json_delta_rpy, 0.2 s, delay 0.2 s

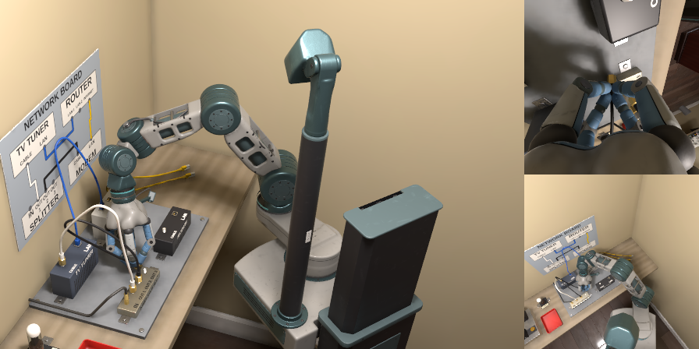R 275 412 54, -36 5 -93, -86 36 35, 8, tips 0 -14 158, 14 0 157, 0 13 156, -13 0 156. Base. Camera -910 912 1312, 64 -47 -61, -55 -83 7

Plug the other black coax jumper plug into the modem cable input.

{"arm": {"position": {"x": 1.3, "y": -1.2, "z": 9.2}, "grip": 0.00}}
